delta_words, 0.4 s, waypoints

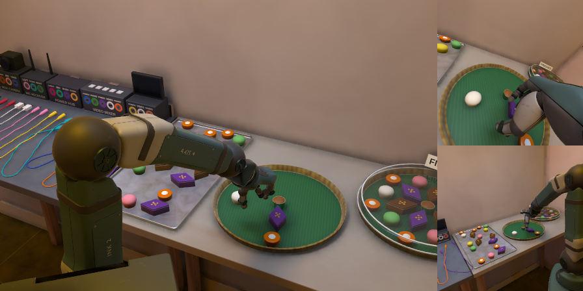R 66 778 963, -11 97 19, 86 -1 52, 31, tips 15 15 124, 15 78 125, 7 43 74. Base. Camera 849, -2 54 84, 100 3 0

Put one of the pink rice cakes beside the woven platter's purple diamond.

R left 95 up 4 away 23 tipnear 7 ccw 24 tipright 6 open 1t500500500i500500500m500500500 B500500500
